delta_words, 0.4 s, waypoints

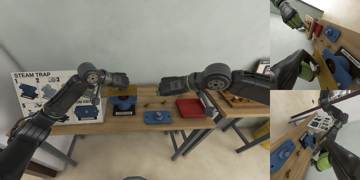R 133 357 349, -3 82 57, -100 0 -5, 4, tips 16 33 123, 16 59 124, 6 44 73, -10 41 65, -21 39 59. L -68 388 427, -3 82 58, -100 0 -4, 6, tips 16 -30 124, 16 -58 124, 7 -45 63, -10 -42 56, -22 -41 51. Base. Head -2 43. Camera 559, 0 68 73, 100 0 0

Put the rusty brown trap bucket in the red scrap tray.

R right 0 open 8t499495501i499507502m500500501r500500501l500500501 L left 27 up 36 near 57 tipaway 0 close 6t502475490i505524488m500500500r499498499l500500500 B500500500 E500500
